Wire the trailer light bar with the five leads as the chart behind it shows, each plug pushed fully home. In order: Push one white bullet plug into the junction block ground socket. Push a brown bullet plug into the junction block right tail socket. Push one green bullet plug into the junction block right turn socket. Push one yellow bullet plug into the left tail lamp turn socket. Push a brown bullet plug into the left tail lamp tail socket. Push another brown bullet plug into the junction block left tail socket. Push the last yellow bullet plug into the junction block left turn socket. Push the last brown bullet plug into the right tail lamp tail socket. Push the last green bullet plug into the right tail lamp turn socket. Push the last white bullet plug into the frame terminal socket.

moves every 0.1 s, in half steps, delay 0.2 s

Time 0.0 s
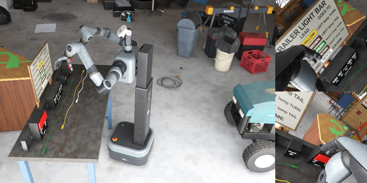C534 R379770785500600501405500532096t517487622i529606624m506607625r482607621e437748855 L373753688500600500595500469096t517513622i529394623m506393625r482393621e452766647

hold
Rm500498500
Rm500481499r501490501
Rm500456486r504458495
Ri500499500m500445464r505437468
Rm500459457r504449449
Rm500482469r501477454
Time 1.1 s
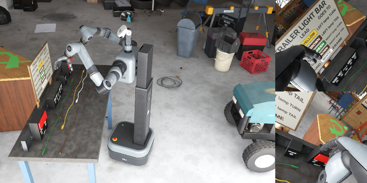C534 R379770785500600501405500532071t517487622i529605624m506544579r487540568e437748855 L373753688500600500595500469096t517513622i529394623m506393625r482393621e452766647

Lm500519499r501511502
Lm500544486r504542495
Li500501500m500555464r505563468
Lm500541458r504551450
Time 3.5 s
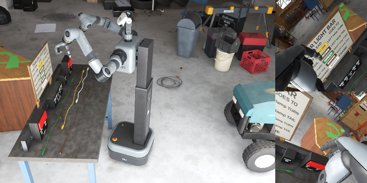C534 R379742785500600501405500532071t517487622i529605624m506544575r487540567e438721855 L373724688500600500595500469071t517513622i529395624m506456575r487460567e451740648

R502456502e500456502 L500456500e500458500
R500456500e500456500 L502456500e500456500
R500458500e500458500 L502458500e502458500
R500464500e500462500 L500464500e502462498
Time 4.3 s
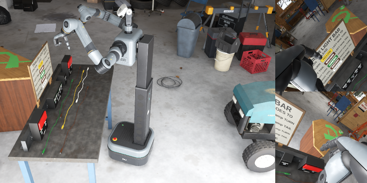C534 R379726785500600501405500532071t517487622i529605624m506544575r487540567e437704855 L373708688500600500595500469071t517513622i529395624m506456575r487460567e452723647

hold
hold
hold
R502498500 B500500501
B500500505
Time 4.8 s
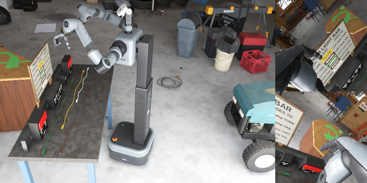C534 R379726785500600501405500532071t517487622i529605624m506544575r487540567e438703855 L373708688500600500595500469071t517513622i529395624m506456575r487460567e452722647

B500500511
B500500517
B500500522
B500500527
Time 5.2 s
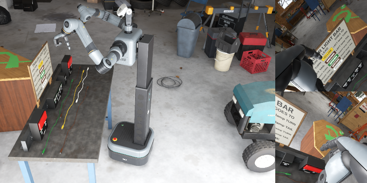C534 R379726783500600500405500530071t517487622i529605624m506544575r487540567e436703855 L374708686500600500596500471071t517513622i529395624m506456575r487460567e453722647

B500500532
R500500498 L502500499 B500500536
B500500540
B500500545
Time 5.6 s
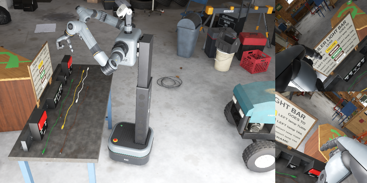C534 R378726772500600501402500521071t517487622i529605624m506544575r487540567e430703849 L381708675500600500598500479071t517513622i529395624m506456575r487460567e463722643

L501498498 B500500550
B500500554
B500500557
R501498498 B500500561
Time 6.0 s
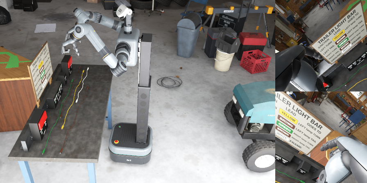C534 R378726753500600501400500507071t517487622i529605624m506544575r487540567e419703838 L396708658500600500600500493071t517513622i529395624m506456575r487460567e480722639

B500500565
L503500499 B500500569
L503500499 B500500572
R503500500 B500500574
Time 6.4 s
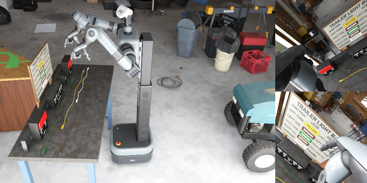C534 R383726730500600501401500488071t517487622i529605624m506544575r487540567e407703821 L418708639500600500599500512071t517513622i529395624m506456575r487460567e503722636

B500500577
B500500579
B500500582
B500500583
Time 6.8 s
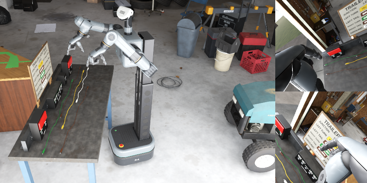C534 R394726703500600501406500466071t517487622i529605624m506544575r487540567e397703798 L449708623500600500594500535071t517513622i529395624m506456575r487460567e532722639

B500500585
B500500586
B500500587
B500500587
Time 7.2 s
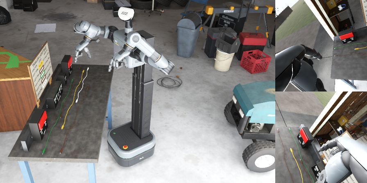C534 R413726677500600500417500444071t517487622i529605624m506544575r487540567e392703770 L486708614500600500582500557071t517513622i529395624m506456575r487460567e562722650

B500500587
B500500587
B500500586
B500500585
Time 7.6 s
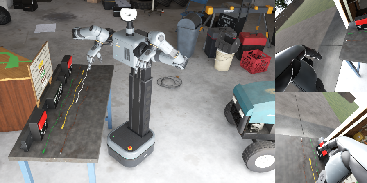C534 R439726656499600500435500424071t517487622i529605624m506544575r487540567e395703741 L526708614500600500565500576071t517513622i529395624m506456575r487460567e590722669

B500500584
B500500583
B500500581
B500500578
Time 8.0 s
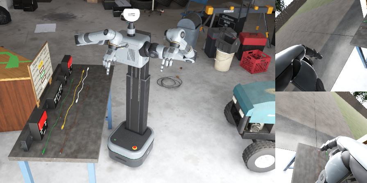C534 R469726643499600500456500410071t517487622i529605624m506544575r487540567e404703713 L564708624500600500543500590071t517513622i529395624m506456575r487460567e612722694

B500500575
B500500573
B500500571
B500500567
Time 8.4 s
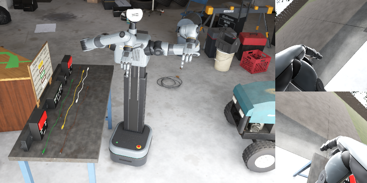C534 R498726639499600500478500402071t517487622i529605624m506544575r487540567e419703691 L595708642500600500521500598071t517513622i529395624m506456575r487460567e625722722

B500500563
B500500559
B500500556
B500500551
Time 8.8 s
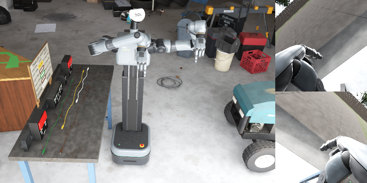C534 R523726640499600500498500400071t517487622i529605624m506544575r487540567e436703675 L618708663500600500501500600071t517513622i529395624m506456575r487460567e632722748

B500500547
R497500501 B500500542
B500500538
L497500498 B500500533
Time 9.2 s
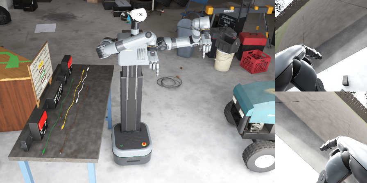C534 R542726644499600500514500401071t517487622i529605624m506544575r487540567e451703666 L632708682500600500485500599071t517513622i529395624m506456575r487460567e633722768

B500500528
B500500523
R497500497 B500500518
L499498499 B500500513
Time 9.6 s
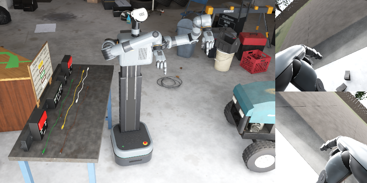C534 R553726649499600500523500403071t517487622i529605624m506544575r487540567e462703661 L639708694500600500476500597071t517513622i529395624m506456575r487460567e632722781

B500500508
hold
hold
hold
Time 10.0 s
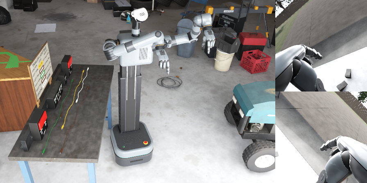C534 R557726650499600500527500404071t517487622i529605624m506544575r487540567e466703659 L641708699500600500472500596071t517513622i529395624m506456575r487460567e631722787

B502500499
B507500498
B513500495
B520500492
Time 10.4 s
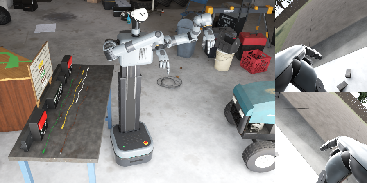C534 R557726650500600500527500404071t517487622i529605624m506544575r487540567e466703659 L641708698500600500473500596071t517513622i529395624m506456575r487460567e631722787

B526500490
B533500488
B539499486
B544499484
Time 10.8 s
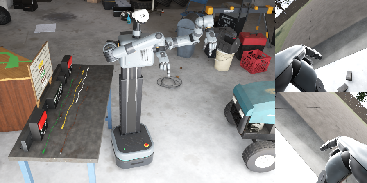C534 R557726640499600499525500403071t517487622i529605624m506544575r487540567e467703652 L642708686500600500475500597071t517513622i529395624m506456575r487460567e633722777

B549499483
B554499483
B558499480
B561499479
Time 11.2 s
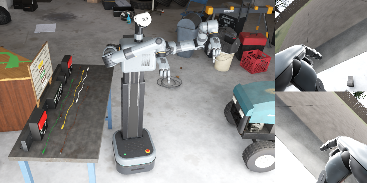C534 R556726618499600499520500402071t517487622i529605624m506544575r487540567e466703635 L643708660500600500480500598071t517513622i529395624m506456575r487460567e639722752

B565499477
B567498477
L498500496 B569498476
B570498477
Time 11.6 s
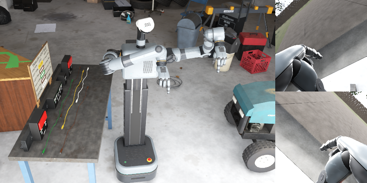C534 R553726587499600500513500401071t517487622i529605624m506544575r487540567e464703612 L643708624500600500486500599071t517513622i529395624m506456575r487460567e644722717

B571498477
B570498476
B570498477
B568499478
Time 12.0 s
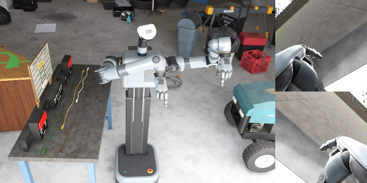C534 R546726554499600500505500400071t517487622i529605624m506544575r487540567e460703586 L639708583500600500494500600071t517513622i529395624m506456575r487460567e647722677

B566499478
L498498503 B564499478
B561499478
B556499480
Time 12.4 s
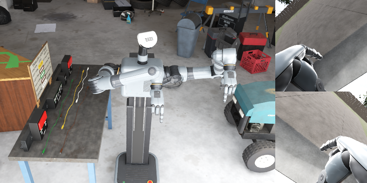C534 R538726523499600500499500400071t517487622i529605624m506544575r487540567e454703560 L632708545500600500501500600071t517513622i529395624m506456575r487460567e647722638

B552499481
B548499484
L501498507 B542499486
B536499488
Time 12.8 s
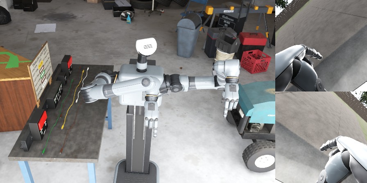C534 R529726497499600500492500400071t517487622i529605624m506544575r487540567e448703539 L625708514500600500507500600071t517513622i529395624m506456575r487460567e645722605

B531499490
B525500493
B518500495
B511500497
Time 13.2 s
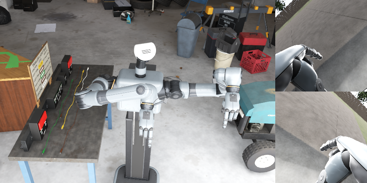C534 R523726481499600500489500401071t517487622i529605624m506544575r487540567e443703526 L619708495500600500511500599071t517513622i529395624m506456575r487460567e643722583

B505500497
B501500494
B500500487
B500500478
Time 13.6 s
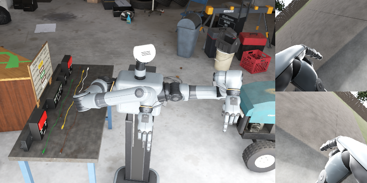C534 R522726477499600500488500401071t517487622i529605624m506544575r487540567e441703521 L618708490500600500511500599071t517513622i529395624m506456575r487460567e642722577

L495500496 B500500468
R493502495 B499500460
L495500496 B500500452
L496498501 B500500446
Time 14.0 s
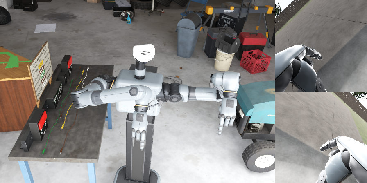C534 R513726478499600500481500402071t517487622i529605624m506544575r487540567e437703525 L610708484500600500518500598071t517513622i529395624m506456575r487460567e640722569

B500500440
B500500435
B500500429
B500500425
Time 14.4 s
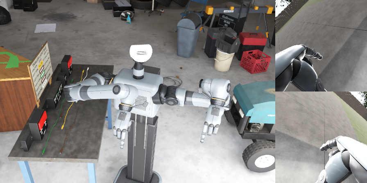C534 R491726480499600500465500406071t517487622i529605624m506544575r487540567e425703539 L588708469500600500535500594071t517513622i529395624m506456575r487460567e633722550

L496500500 B500500421
R496500502 B500500419
B500500418
B500500418
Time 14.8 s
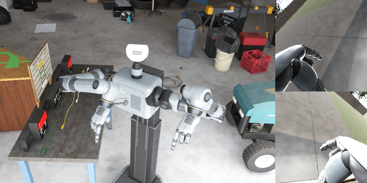C534 R464726489499600500444500417071t517487622i529605624m506544575r487540567e412703561 L555708456500600500555500583071t517513622i529395624m506456575r487460567e618722525

B499500419
B499499420
B500499423
B500499427
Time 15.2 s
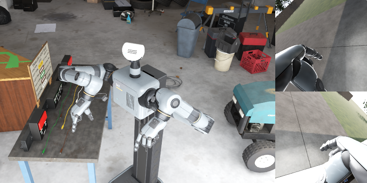C534 R437726506500600500426500433071t517487622i529605624m506544575r487540567e405704588 L517708452500600500574500567071t517513622i529395624m506456575r487460567e596722503

B500499433
B500499439
R504498500 B500500445
R504498499 L504498499 B500499452
